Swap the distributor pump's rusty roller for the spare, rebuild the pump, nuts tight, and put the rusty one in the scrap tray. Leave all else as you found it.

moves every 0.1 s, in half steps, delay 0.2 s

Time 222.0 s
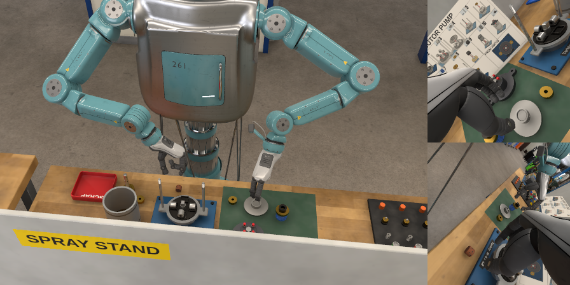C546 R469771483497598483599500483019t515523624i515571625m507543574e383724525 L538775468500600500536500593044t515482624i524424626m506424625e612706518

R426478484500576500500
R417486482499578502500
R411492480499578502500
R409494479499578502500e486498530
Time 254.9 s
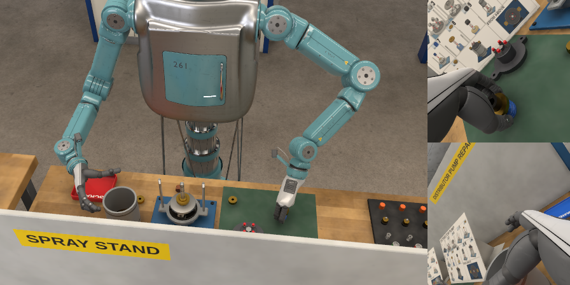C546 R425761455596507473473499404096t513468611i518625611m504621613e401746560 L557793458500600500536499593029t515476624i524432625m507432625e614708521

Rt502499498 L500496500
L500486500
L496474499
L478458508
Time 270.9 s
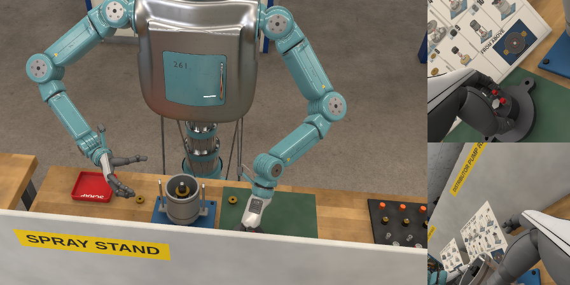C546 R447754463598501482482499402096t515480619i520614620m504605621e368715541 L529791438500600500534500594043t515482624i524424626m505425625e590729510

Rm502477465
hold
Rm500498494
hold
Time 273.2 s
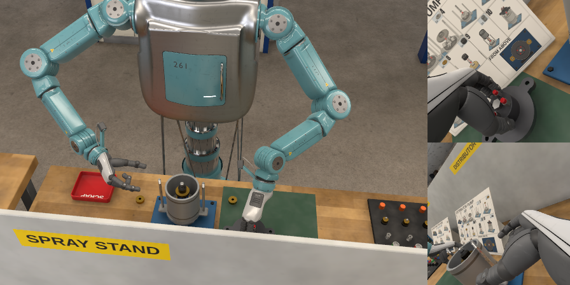C546 R446760465595529493493499400050t515500625i515588625m506544575e366709539 L529781438500600500534500594043t515482625i523424626m505425625e592726509

R498538512496474569500t500511500i500489500 L482386496
R499538514494474569500t500510500i500495500 L463392491
R500540516489474568500t500510500i500497500 L442404490
R502542517488474567500t500502499i500495499 L420426488
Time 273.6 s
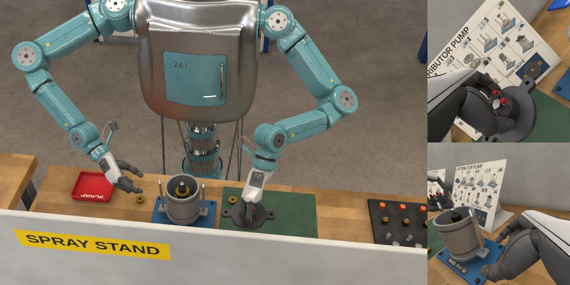C546 R445770468569572508512500401031t515513625i515574625m506544575e364699532 L527758437500600500534500594043t515482625i523424626m505425625e595719504

R502542517485474564500t501515497i502480495m500500497 L406448489
R502538514483476560500t501502500i499500500m500500499 L399460504500502500500
R502534514483480553500t501510499i501494499m500500499 L402462524
R503526512486486537500t500496501i499511502m500500502 L408464545e433500472
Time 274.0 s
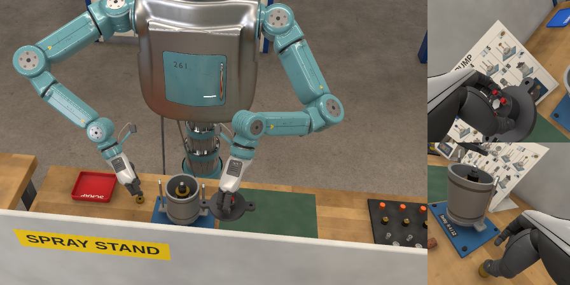C546 R444780471526596508531500405013t515524623i516562623m506544573e368697523 L510746435500600500534500594043t515482625i523424626m505425625e582718493

R503516510490490523500 L417468559e439502480
Ri499507501m500500501 L424470570500502500500e440504486
R500502503499500504500 L429472574e439506490
L440490562500502500500e450510499
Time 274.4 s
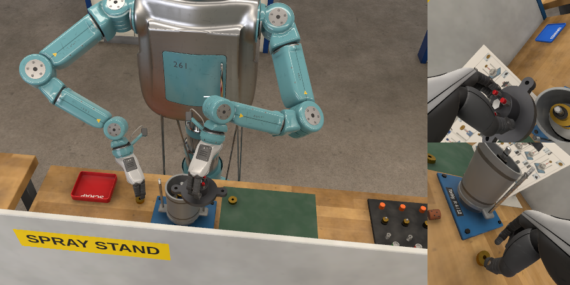C546 R443785473501600500541500409019t515523624i515571625m506544574e372701519 L491740445500600500535500594043t515482625i523424626m505425625e567719486

R500500503500500500500 L455510546e465514505
L477520525e485516509
R500500500 L493518509e501512508
L500510503e506506505
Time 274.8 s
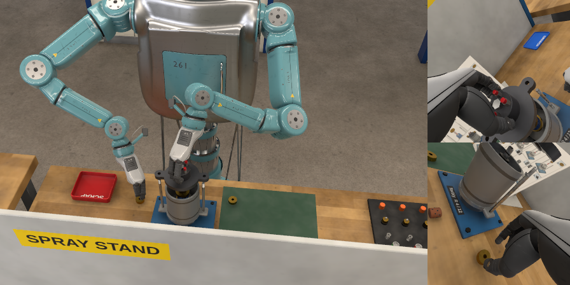C546 R443785473500600500540500408021t515522624i515572625m506544574e373702518 L479741457500600500536500593043t515482625i523424626m505425625e556722486

Le503500500
hold
hold
hold
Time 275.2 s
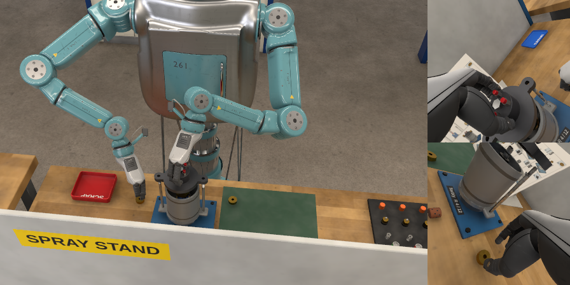C546 R443785473500600500540500408021t515522624i515572625m506544574e373702518 L479744457500600500536500593043t515482625i523424626m505425625e556723488

hold
L499490502
hold
L500490500
L500490500
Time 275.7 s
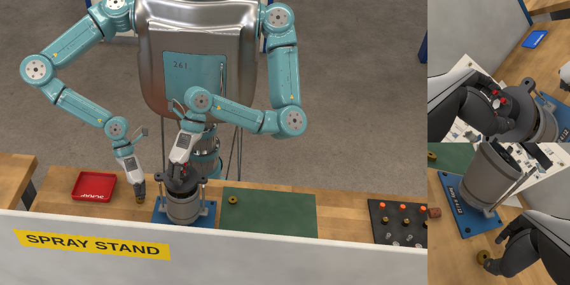C546 R443785473500600500540500408021t515522624i515572625m506544574e373702518 L479744457500600500536500593043t515482625i523424626m505425625e555723488

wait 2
L500494503499504502500
L502500504499506502500
L502502504
L502502501
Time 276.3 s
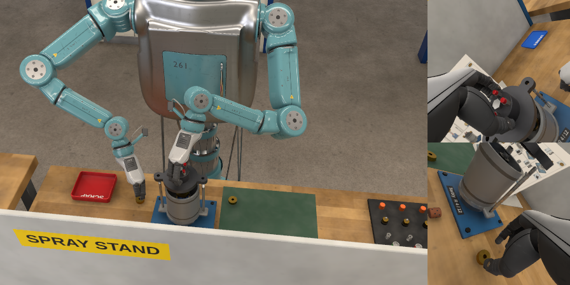C546 R443785473500600500540500408021t515522624i515572625m506544574e373702518 L479744457500600500537500593043t515482625i523424626m505425625e556723488

L500502500
L500502500
L499500502
L499500502
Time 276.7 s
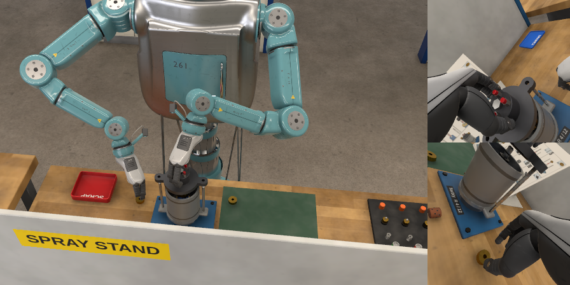C546 R443785473500600500540500408021t515522624i515572625m506544574e373702518 L479746457500600500538500592043t515482625i523424626m505425625e557724489

L499502502t503455482i498525493
L502502501
L502502501
L500500500
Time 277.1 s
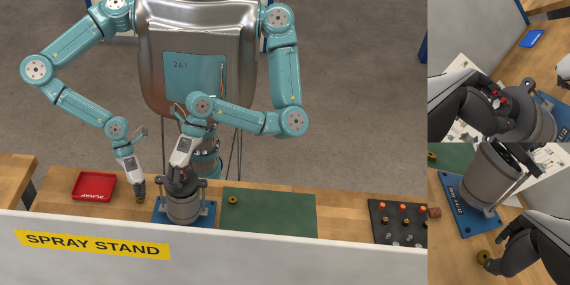C546 R443785473500600500540500408021t515522624i515572625m506544574e373702518 L479748457500600500538500592043t515482625i524424626m505425625e557725489

L499500502
L499500502
L500502500
L500500500
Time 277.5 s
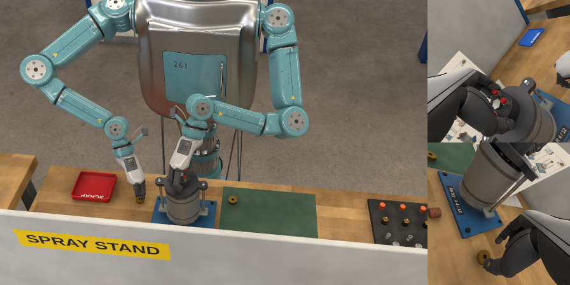C546 R443785473500600500540500408021t515522624i515572625m506544574e373702518 L479751458500600500538500592043t515482625i524424626m505425625e558726490

L500496500
hold
hold
L499500502t501475494i499513497m500512496
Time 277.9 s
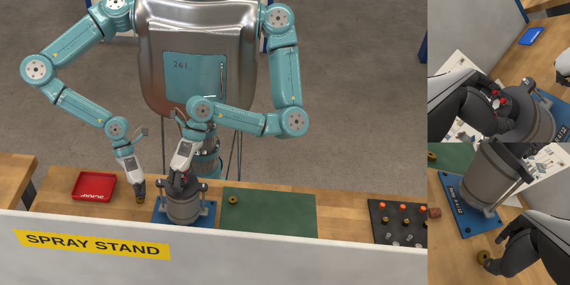C546 R443785473500600500540500408021t515522624i515572625m506544574e373702518 L479752457500600500538500593043t515482625i524424626m505425625e558727491

Lt501500500i500500501m500501500
Lt500501500i500499500m500499500
Lt500501500i500498500m500498500
Lt500501500i500498500m500498500
Li500497500m500497500
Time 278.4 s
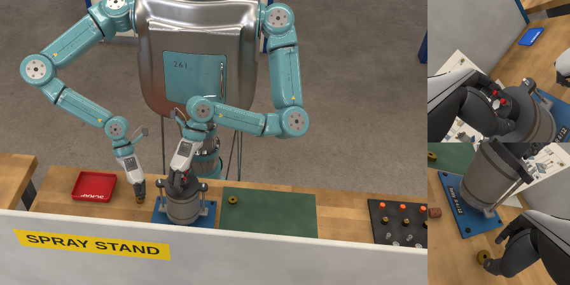C546 R443785473500600500540500408021t515522624i515572625m506544574e373702518 L479752457499600499538501593046t515485625i524423626m505424626e558727491

Lt501508499i500493499m500492499
Lt501510499i500488499m501488499
Lt500508500i500492500m501492500
Lt500503500i500497500m501497500
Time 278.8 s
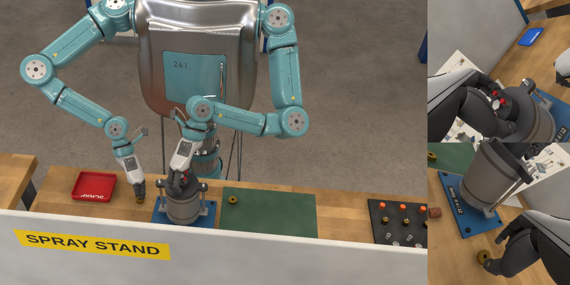C546 R443785473500600500540500408021t515522624i515572625m506544574e373702518 L479752458499600500538501592053t515487625i524419626m505420626e558727491

Li500502500
Lt500499500m500501500
L500494500t500499500
L500484500
L500466500
L500448500e492476478
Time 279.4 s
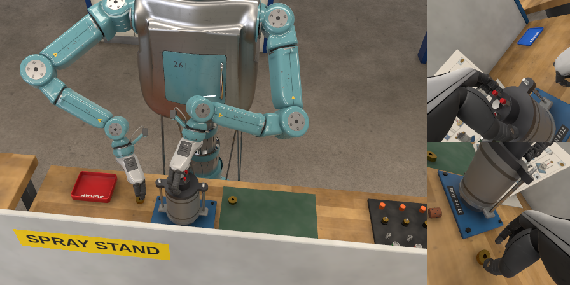C546 R443785473500600500540500408021t515522624i515572625m506544574e373702518 L479752458500600500538500592067t515494624i524413625m506412625e558727491

L500446500
L500458500
L500476500
L500490500
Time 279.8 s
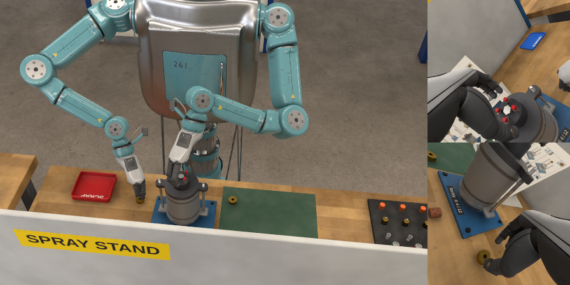C546 R443785473500600500540500408021t515522624i515572625m506544574e373702518 L479744458499600499538501592067t515494624i524413625m506413625e556723487

hold
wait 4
L501502498
hold
L500500500
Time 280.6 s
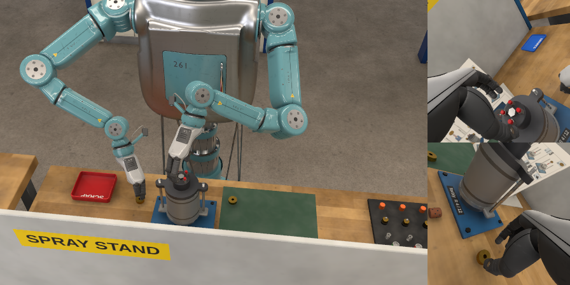C546 R443785473500600500540500408021t515522624i515572625m506544574e373702518 L479739458500600500538500592067t515494624i524413625m506413625e555721486

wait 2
Li499499500m500501500
Lt500504501i498494501m499511498
Lt500511500i495488500m499534480
Lt500515499i493485498m499540462
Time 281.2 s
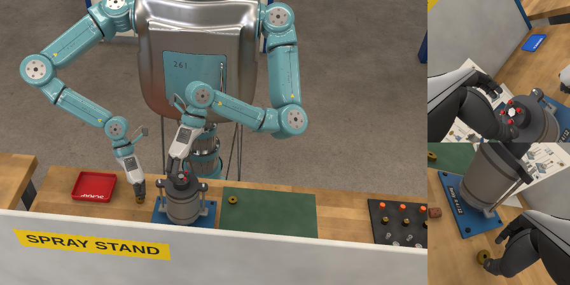C546 R443785473500600500540500408021t515522624i515572625m506544574e373702518 L479739458500600500538500592067t515494624i524412625m506413625e556721486

Lt500514498i493488498m500529458
Li496493498m500510472
Lm501503489
Lm501501494
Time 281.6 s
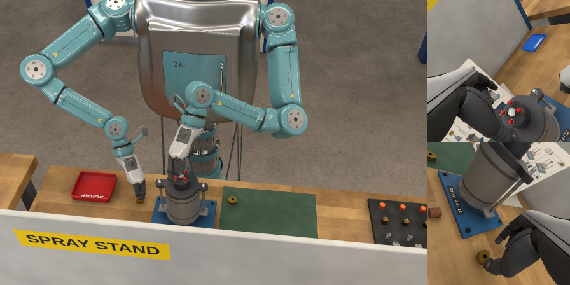C546 R443785473500600500540500408021t515522624i515572625m506544574e373702518 L479739458500600500538500592070t515511623i516395624m505455584e556721486

Lm501501495
hold
hold
hold
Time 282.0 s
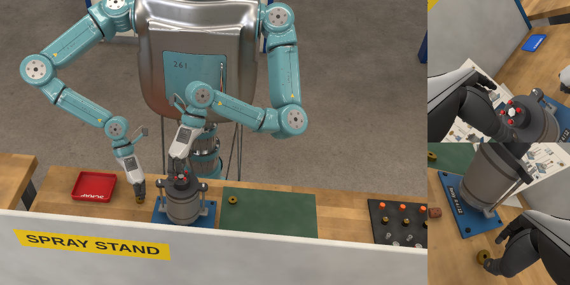C546 R443785473500600500540500408021t515522624i515572625m506544574e373702518 L479739458500600500538500592072t515513623i515394623m506456575e556721486

hold
L512506494500502500500t500494502i500512502
L527512488500504500500t500489502i500518502
L552520483500508500500t500489501i500516501
L573528482500512500500t500488500i500512500
